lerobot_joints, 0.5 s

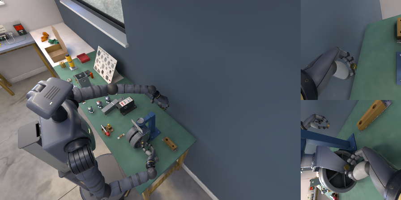R joints -6 15 8 90 87 -75 27, 425 -151 79, -17 98 0, 84 15 -52, 26, tips 15 27 125, 24 68 126, 7 67 126, -10 40 66, -22 39 59. L joints 69 10 -69 44 71 -50 -12, 723 46 137, 0 0 -100, -77 64 0, 12, tips 15 -31 124, 24 -60 126, 6 -57 125, -10 -43 56, -22 -41 51. Torso joints 775. Base. Camera 235 -603 1178, 32 57 -76, 86 -50 -2
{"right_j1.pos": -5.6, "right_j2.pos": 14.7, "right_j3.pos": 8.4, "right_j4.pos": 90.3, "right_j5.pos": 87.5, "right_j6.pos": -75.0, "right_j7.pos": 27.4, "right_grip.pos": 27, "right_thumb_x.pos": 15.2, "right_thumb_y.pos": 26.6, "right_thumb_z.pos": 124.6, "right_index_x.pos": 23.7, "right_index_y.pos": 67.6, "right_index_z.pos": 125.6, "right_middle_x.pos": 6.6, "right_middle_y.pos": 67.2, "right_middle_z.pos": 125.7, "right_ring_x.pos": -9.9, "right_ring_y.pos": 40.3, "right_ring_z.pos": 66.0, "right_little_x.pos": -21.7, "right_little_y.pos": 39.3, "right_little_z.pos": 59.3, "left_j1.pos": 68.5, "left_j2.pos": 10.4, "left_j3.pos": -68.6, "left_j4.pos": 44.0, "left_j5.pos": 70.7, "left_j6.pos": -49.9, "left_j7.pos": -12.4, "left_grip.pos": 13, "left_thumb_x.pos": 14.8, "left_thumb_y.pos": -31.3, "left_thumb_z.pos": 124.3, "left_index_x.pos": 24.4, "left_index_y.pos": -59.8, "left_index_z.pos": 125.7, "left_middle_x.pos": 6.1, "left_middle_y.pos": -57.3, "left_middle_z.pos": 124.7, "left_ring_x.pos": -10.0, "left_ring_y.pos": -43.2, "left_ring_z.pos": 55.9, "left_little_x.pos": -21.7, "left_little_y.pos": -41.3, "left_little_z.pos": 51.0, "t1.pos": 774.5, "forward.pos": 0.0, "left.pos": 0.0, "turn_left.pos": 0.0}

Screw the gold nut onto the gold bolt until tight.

{"right_j1.pos": -4.9, "right_j2.pos": 14.0, "right_j3.pos": 7.9, "right_j4.pos": 85.6, "right_j5.pos": 87.7, "right_j6.pos": -74.6, "right_j7.pos": 23.2, "right_grip.pos": 27, "right_thumb_x.pos": 15.3, "right_thumb_y.pos": 26.4, "right_thumb_z.pos": 124.8, "right_index_x.pos": 23.2, "right_index_y.pos": 67.4, "right_index_z.pos": 125.5, "right_middle_x.pos": 6.7, "right_middle_y.pos": 67.1, "right_middle_z.pos": 125.7, "right_ring_x.pos": -9.9, "right_ring_y.pos": 40.7, "right_ring_z.pos": 65.3, "right_little_x.pos": -21.5, "right_little_y.pos": 39.2, "right_little_z.pos": 59.1, "left_j1.pos": 68.6, "left_j2.pos": 10.3, "left_j3.pos": -68.8, "left_j4.pos": 43.7, "left_j5.pos": 71.0, "left_j6.pos": -49.7, "left_j7.pos": -12.6, "left_grip.pos": 0, "left_thumb_x.pos": 16.8, "left_thumb_y.pos": -45.9, "left_thumb_z.pos": 120.0, "left_index_x.pos": 22.3, "left_index_y.pos": -48.8, "left_index_z.pos": 121.7, "left_middle_x.pos": 5.9, "left_middle_y.pos": -52.2, "left_middle_z.pos": 122.5, "left_ring_x.pos": -10.1, "left_ring_y.pos": -43.5, "left_ring_z.pos": 55.7, "left_little_x.pos": -21.3, "left_little_y.pos": -41.3, "left_little_z.pos": 51.0, "t1.pos": 798.6, "forward.pos": 0.0, "left.pos": 0.0, "turn_left.pos": 0.0}
